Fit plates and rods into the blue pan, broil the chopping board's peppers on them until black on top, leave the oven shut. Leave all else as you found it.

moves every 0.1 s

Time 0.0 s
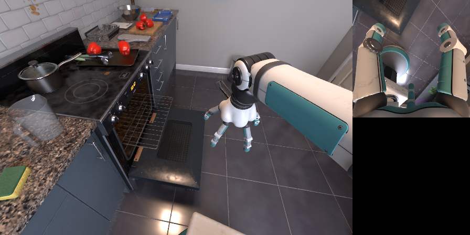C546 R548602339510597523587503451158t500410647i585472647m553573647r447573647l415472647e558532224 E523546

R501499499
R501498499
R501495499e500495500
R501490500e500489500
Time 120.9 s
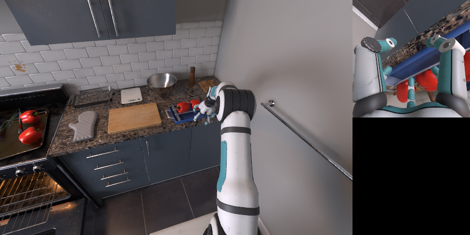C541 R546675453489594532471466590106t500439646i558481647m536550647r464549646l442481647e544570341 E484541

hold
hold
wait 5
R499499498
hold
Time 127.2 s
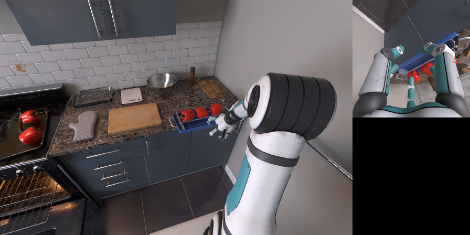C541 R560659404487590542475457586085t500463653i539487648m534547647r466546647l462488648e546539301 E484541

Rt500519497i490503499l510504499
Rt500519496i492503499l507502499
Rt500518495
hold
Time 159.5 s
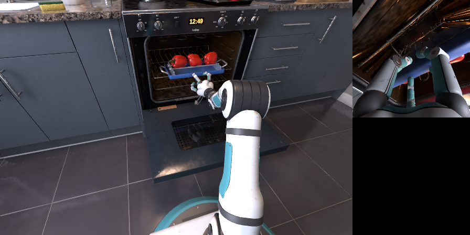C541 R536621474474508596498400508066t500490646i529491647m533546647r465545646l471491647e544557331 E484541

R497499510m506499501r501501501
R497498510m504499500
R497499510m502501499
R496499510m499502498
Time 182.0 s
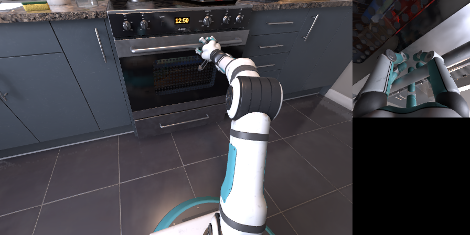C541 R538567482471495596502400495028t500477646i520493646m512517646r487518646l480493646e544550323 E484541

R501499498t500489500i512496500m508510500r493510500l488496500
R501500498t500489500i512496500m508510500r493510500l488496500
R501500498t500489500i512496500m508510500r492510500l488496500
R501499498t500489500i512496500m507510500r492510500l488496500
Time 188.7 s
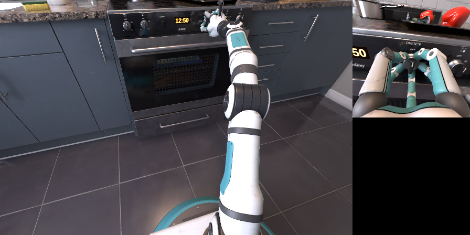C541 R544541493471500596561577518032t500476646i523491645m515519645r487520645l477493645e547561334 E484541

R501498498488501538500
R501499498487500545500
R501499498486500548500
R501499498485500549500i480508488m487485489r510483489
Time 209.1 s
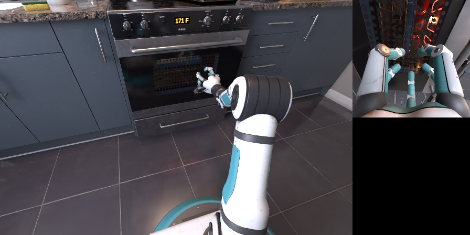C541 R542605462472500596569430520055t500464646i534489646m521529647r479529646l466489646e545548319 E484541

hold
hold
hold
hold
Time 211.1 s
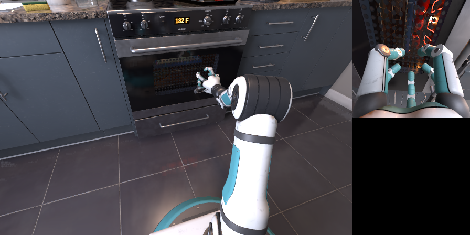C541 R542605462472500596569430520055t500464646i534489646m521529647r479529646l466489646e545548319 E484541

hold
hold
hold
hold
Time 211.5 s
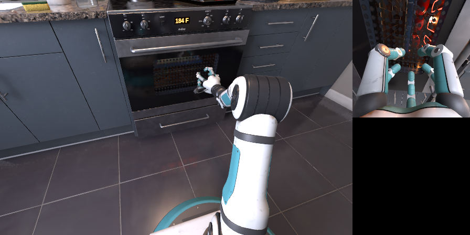C541 R542605462472500596569430520055t500464646i534489646m521529647r479529646l466489646e545548319 E484541

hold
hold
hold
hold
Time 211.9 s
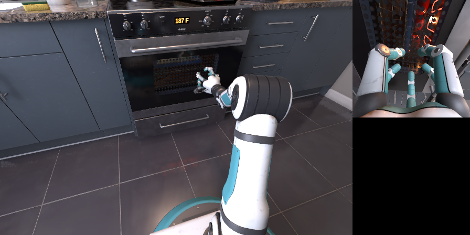C541 R542605462472500596569430520055t500464646i534489646m521529647r479529646l466489646e545548319 E484541

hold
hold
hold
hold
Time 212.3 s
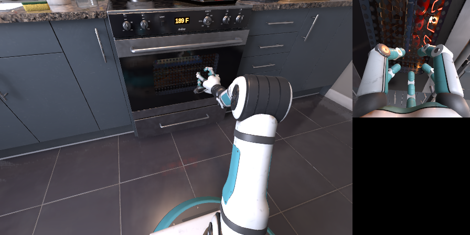C541 R542605462472500596569430520055t500464646i534489646m521529647r479529646l466489646e545548319 E484541

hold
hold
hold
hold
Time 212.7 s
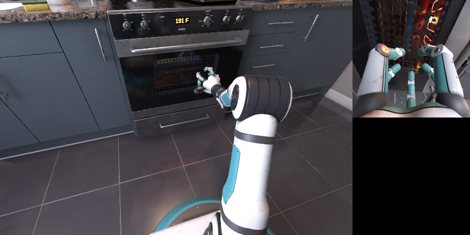C541 R542605462472500596569430520055t500464646i534489646m521529647r479529646l466489646e545548319 E484541

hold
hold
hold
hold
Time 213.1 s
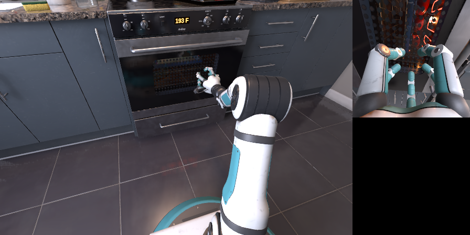C541 R542605462472500596569430520055t500464646i534489646m521529647r479529646l466489646e545548319 E484541

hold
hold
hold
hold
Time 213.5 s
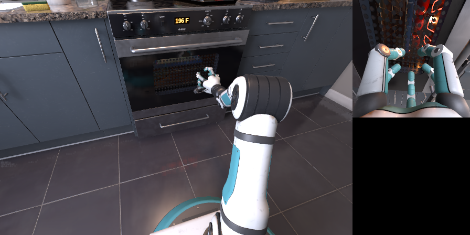C541 R542605462472500596569430520055t500464646i534489646m521529647r479529646l466489646e545548319 E484541

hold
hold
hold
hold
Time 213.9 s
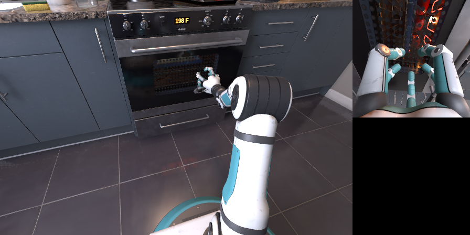C541 R542605462472500596569430520055t500464646i534489646m521529647r479529646l466489646e545548319 E484541

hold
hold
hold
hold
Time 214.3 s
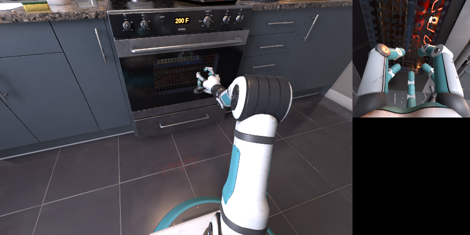C541 R542605462472500596569430520055t500464646i534489646m521529647r479529646l466489646e545548319 E484541

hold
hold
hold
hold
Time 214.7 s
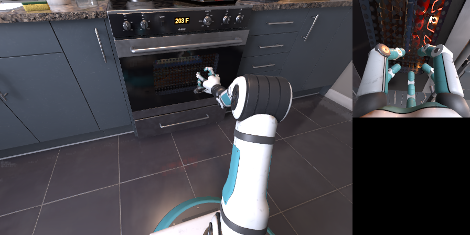C541 R542605462472500596569430520055t500464646i534489646m521529647r479529646l466489646e545548319 E484541

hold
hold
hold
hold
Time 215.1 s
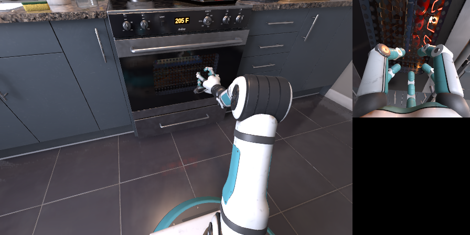C541 R542605462472500596569430520055t500464646i534489646m521529647r479529646l466489646e545548319 E484541

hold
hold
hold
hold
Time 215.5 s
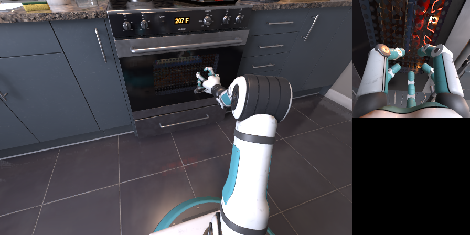C541 R542605462472500596569430520055t500464646i534489646m521529647r479529646l466489646e545548319 E484541

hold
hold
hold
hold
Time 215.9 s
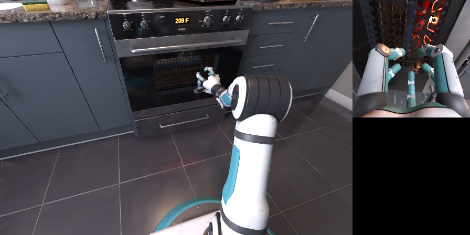C541 R542605462472500596569430520055t500464646i534489646m521529647r479529646l466489646e545548319 E484541

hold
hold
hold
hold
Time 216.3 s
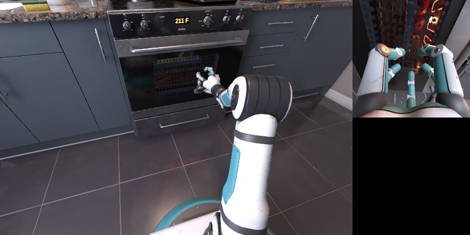C541 R542605462472500596569430520055t500464646i534489646m521529647r479529646l466489646e545548319 E484541

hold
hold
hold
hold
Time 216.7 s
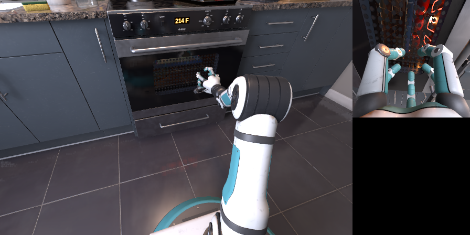C541 R542605462472500596569430520055t500464646i534489646m521529647r479529646l466489646e545548319 E484541

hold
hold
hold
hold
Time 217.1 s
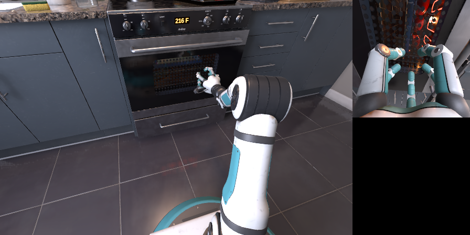C541 R542605462472500596569430520055t500464646i534489646m521529647r479529646l466489646e545548319 E484541

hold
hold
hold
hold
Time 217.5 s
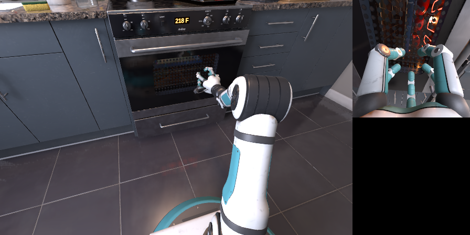C541 R542605462472500596569430520055t500464646i534489646m521529647r479529646l466489646e545548319 E484541

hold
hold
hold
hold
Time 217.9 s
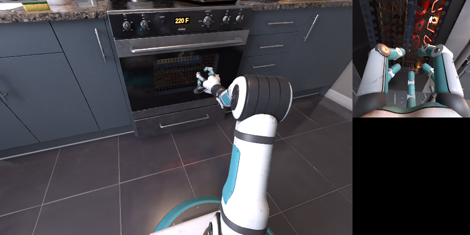C541 R542605462472500596569430520055t500464646i534489646m521529647r479529646l466489646e545548319 E484541

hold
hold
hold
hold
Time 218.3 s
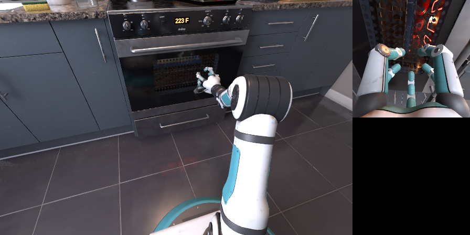C541 R542605462472500596569430520055t500464646i534489646m521529647r479529646l466489646e545548319 E484541

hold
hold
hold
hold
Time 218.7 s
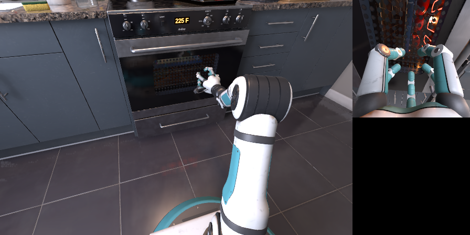C541 R542605462472500596569430520055t500464646i534489646m521529647r479529646l466489646e545548319 E484541

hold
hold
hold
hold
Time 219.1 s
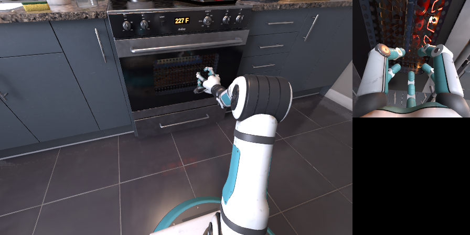C541 R542605462472500596569430520055t500464646i534489646m521529647r479529646l466489646e545548319 E484541

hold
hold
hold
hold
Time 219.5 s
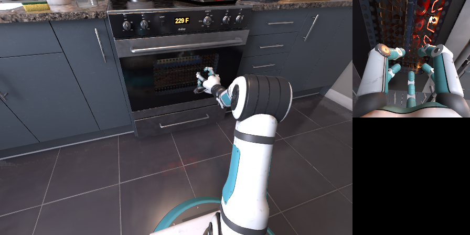C541 R542605462472500596569430520055t500464646i534489646m521529647r479529646l466489646e545548319 E484541

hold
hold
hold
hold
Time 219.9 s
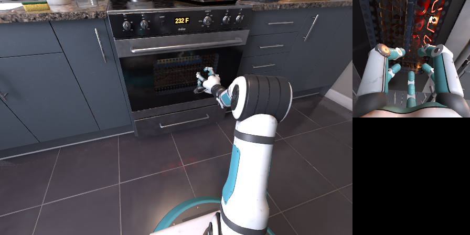C541 R542605462472500596569430520055t500464646i534489646m521529647r479529646l466489646e545548319 E484541

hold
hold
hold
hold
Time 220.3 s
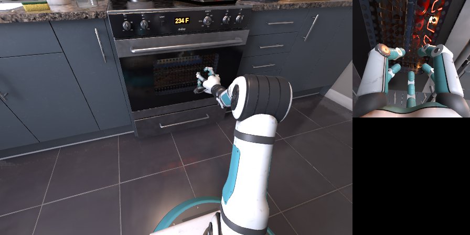C541 R542605462472500596569430520055t500464646i534489646m521529647r479529646l466489646e545548319 E484541

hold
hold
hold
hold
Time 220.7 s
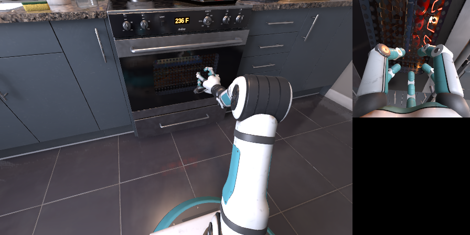C541 R542605462472500596569430520055t500464646i534489646m521529647r479529646l466489646e545548319 E484541

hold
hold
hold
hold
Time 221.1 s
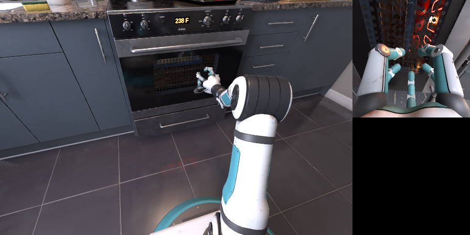C541 R542605462472500596569430520055t500464646i534489646m521529647r479529646l466489646e545548319 E484541

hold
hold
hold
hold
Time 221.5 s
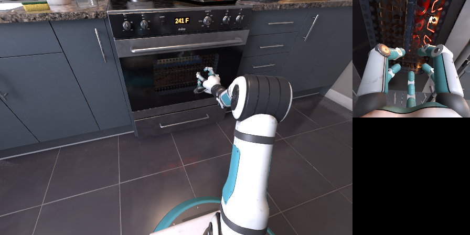C541 R542605462472500596569430520055t500464646i534489646m521529647r479529646l466489646e545548319 E484541

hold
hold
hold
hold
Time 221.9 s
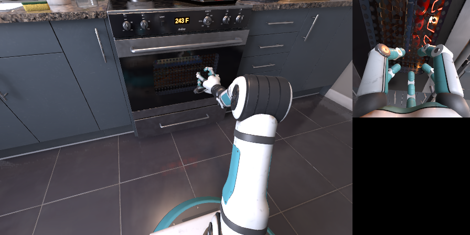C541 R542605462472500596569430520055t500464646i534489646m521529647r479529646l466489646e545548319 E484541

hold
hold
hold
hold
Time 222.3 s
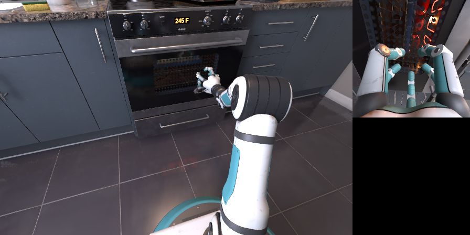C541 R542605462472500596569430520055t500464646i534489646m521529647r479529646l466489646e545548319 E484541

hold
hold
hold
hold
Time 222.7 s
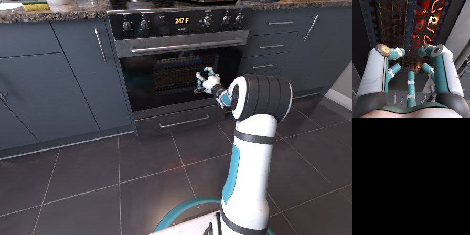C541 R542605462472500596569430520055t500464646i534489646m521529647r479529646l466489646e545548319 E484541

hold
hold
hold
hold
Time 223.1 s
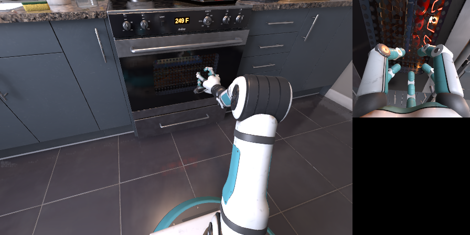C541 R542605462472500596569430520055t500464646i534489646m521529647r479529646l466489646e545548319 E484541

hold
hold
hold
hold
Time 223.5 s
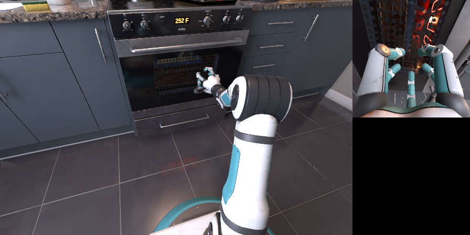C541 R542605462472500596569430520055t500464646i534489646m521529647r479529646l466489646e545548319 E484541

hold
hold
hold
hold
